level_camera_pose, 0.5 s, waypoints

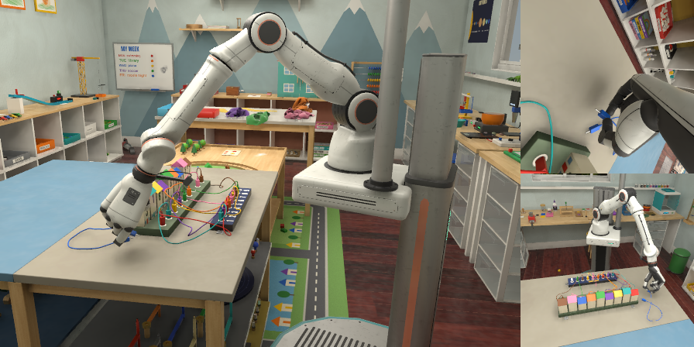R -380 527 1188, -34 74 58, -33 49 -81, 0, tips 24 56 153, 25 85 155, 9 64 89, -15 61 79, -31 60 72. Base. Camera 1338, 0 28 96, 100 -2 0
R405632547466574558467549419000t500500500i500500500m500500500r500500500l500500500 B500500500

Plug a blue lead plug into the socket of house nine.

R425637534461588527477519405000t501508496i501492497l501500500
